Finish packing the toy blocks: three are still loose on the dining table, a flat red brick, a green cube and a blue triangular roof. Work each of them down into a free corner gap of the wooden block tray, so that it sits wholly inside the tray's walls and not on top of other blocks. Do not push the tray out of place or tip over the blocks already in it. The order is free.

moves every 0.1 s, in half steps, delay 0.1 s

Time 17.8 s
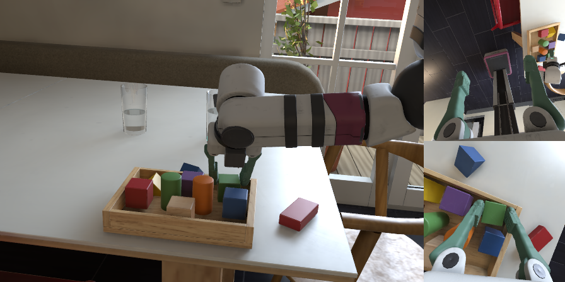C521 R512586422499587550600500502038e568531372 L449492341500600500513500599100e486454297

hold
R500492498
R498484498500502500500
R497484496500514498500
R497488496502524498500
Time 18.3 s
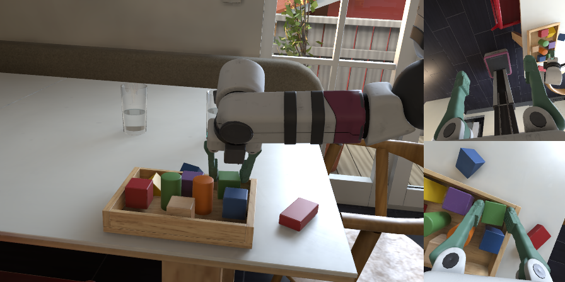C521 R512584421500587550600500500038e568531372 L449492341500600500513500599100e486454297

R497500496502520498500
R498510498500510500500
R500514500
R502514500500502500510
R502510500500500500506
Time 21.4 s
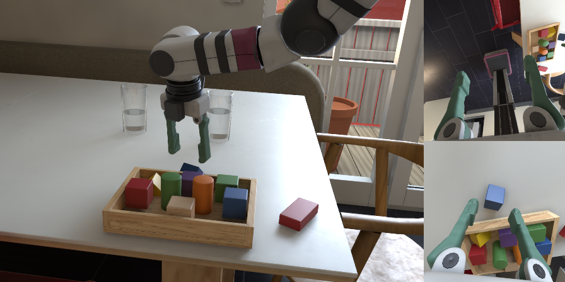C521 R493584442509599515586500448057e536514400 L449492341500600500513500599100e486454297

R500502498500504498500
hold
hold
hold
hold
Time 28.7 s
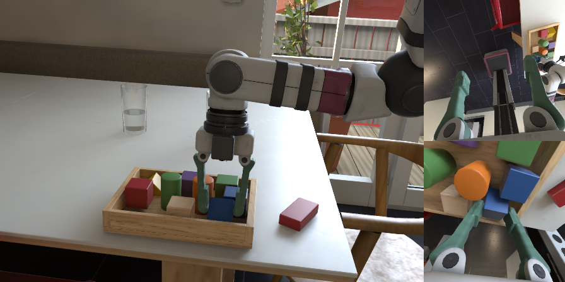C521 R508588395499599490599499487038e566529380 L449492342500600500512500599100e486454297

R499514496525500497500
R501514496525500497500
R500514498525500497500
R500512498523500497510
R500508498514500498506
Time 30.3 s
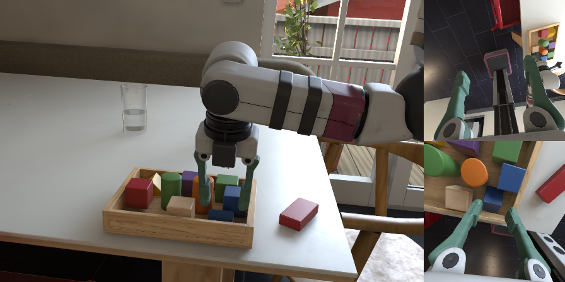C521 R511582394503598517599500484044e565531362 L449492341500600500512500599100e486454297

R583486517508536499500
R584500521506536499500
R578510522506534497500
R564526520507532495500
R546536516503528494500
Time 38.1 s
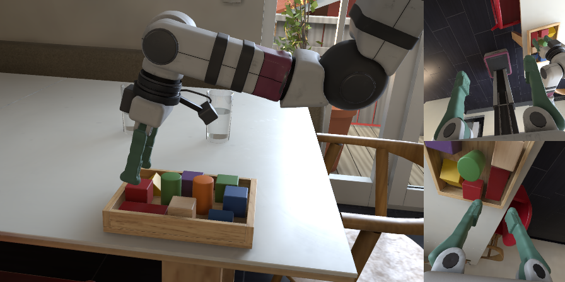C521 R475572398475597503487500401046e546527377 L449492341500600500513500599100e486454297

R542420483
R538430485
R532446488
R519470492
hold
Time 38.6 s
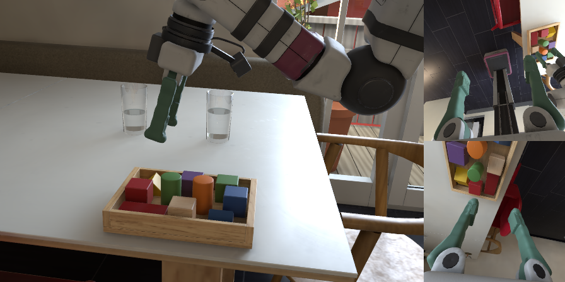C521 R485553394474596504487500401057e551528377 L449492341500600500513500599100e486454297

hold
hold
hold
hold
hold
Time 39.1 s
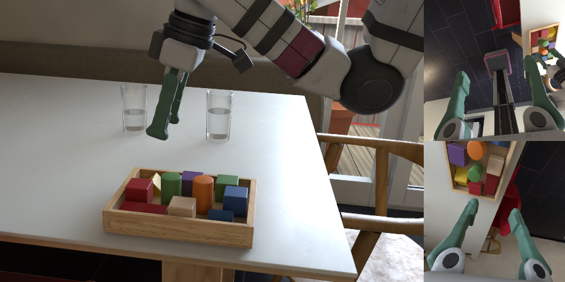C521 R485553394475597503487500401057e551528377 L449492341500600500512500599100e486454297

hold
hold
hold
hold
hold
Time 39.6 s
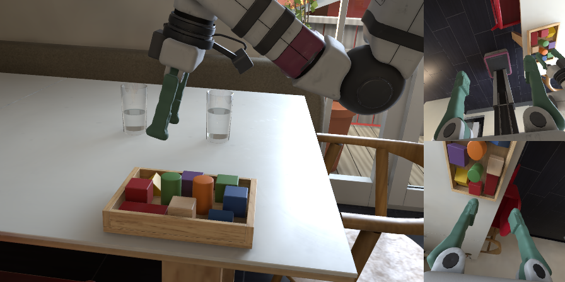C521 R485553394475597503487500401057e551528377 L449492341500600500512500599100e486454297

done
